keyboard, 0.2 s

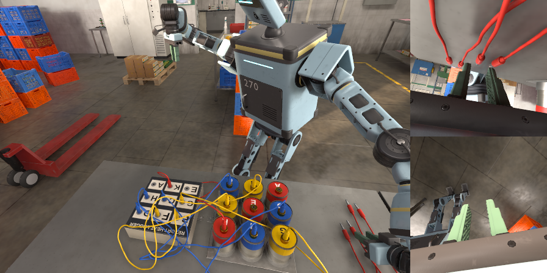R -168 272 1102, 0 100 0, -57 0 82, 26. L 493 670 345, 1 62 79, -100 1 0, 26. Base. Camera 710, -3 58 81, 100 4 0

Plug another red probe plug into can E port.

L> f2 w3 x4
